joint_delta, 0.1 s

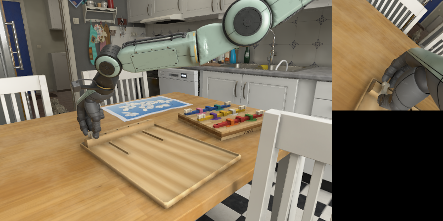R joints -10 48 35 -26 -54 46, 848 82 54, 0 0 -100, 90 -44 0, 27, tips 20 33 149, 30 81 150, 8 78 150, -13 49 77. Torso joints 655. Camera 376 633 321, 34 -90 -28, -94 -35 -2

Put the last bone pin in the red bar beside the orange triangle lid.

R500487557513460477485t500509498i500494499m500494498r500500497
